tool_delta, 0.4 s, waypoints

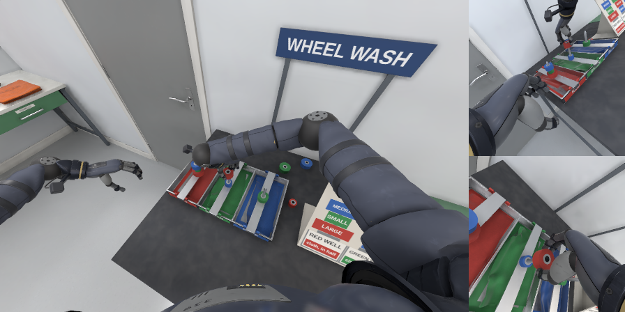R -26 567 386, 12 99 -12, 52 5 86, 39, tips 15 19 124, 24 74 126, 6 72 125, -10 43 56, -22 41 50. L -402 548 325, 35 93 -5, -75 25 -61, 60, tips 15 -9 124, 21 -84 125, 4 -84 125, -13 -84 122, -27 -86 109. Base. Head -8 50. Camera 714, 0 77 64, 100 0 0

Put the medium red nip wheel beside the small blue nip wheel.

R502500508500500500485t501513498i499493499m500494498r500500500l500500500 L500500500500500500499t500500500i500500500m500500500r500501500l500501501 B500500500
